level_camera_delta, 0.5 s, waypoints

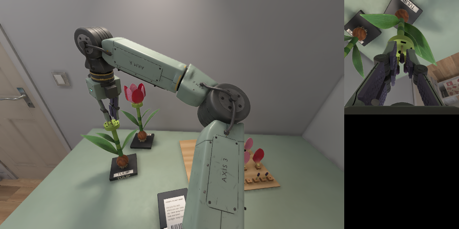R -231 256 414, -14 98 12, -63 1 -78, 15. Base. Head 14 31. Camera 590, 0 52 85, 100 0 0

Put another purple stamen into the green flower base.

R537469491499501500500 B500500500 E499500
